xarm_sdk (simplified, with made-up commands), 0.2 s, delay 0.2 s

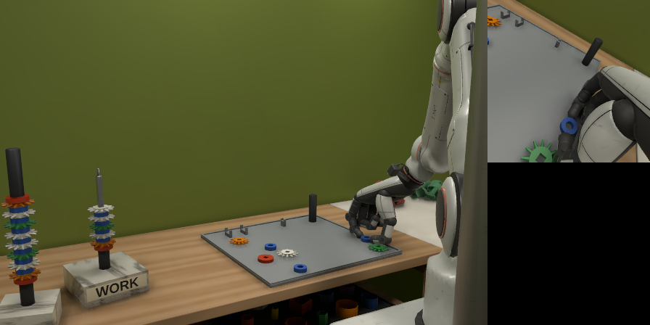R 571 -220 5, -2 21 -98, 99 11 0, 16, tips 24 39 155, 25 91 157, 9 62 105, -14 57 94, -30 56 85. Base. Camera -384 588 448, 89 -42 -19, -43 -90 -1
arm.set_servo_cartesian([570.5, -219.7, 5.4, 179.9, -12.1, 96.4])
arm.set_gripper_position(98)
arm.move_thumb(24.5, 39.2, 154.7)
arm.move_index(24.7, 90.6, 156.7)
arm.move_middle(9.2, 61.8, 105.5)
arm.move_ring(-14.1, 57.1, 94.0)
arm.move_little(-30.2, 55.6, 84.7)
base.move(0.0, 0.0, 0.0)

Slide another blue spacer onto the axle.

arm.set_servo_cartesian([570.3, -219.4, 4.4, 179.9, -12.1, 96.5])
arm.set_gripper_position(72)
arm.move_thumb(24.5, 41.6, 153.8)
arm.move_index(25.1, 84.9, 155.0)
arm.move_middle(9.2, 61.8, 103.5)
arm.move_ring(-14.1, 57.1, 92.0)
arm.move_little(-30.2, 55.6, 82.6)
base.move(0.2, -0.2, 0.0)
